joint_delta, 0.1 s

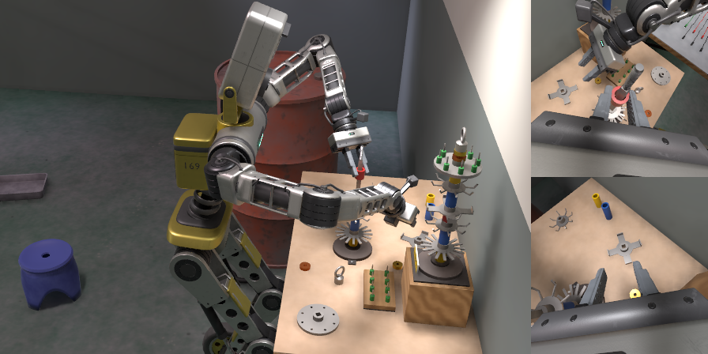R joints 99 35 -114 95 -79 28 -6, 535 -32 147, 33 60 -73, 87 -49 -1, 45. L joints 124 41 -112 128 -96 34 36, 397 1 277, 37 -63 -69, -86 -50 0, 25. Torso joints 365. Base. Camera 339 -1601 1205, -11 85 -52, 99 14 1

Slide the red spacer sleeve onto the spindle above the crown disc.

R459412509396504486497500 L431493468515341480590475 B500500500
